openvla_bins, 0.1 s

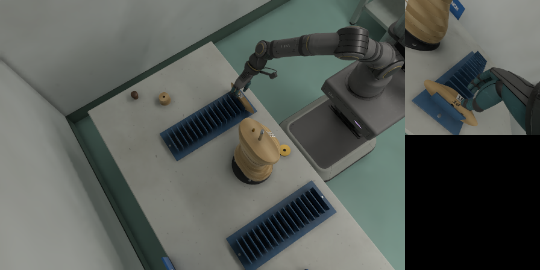R 159 -178 1336, 4 37 93, -84 51 -17, 25, tips 13 21 105, 18 58 105, 4 58 105. Base. Camera 1302, -6 -36 -93

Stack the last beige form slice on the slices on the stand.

129 130 135 128 129 127 80 128 128 128 128 128 128 128 128 128 128 128 128
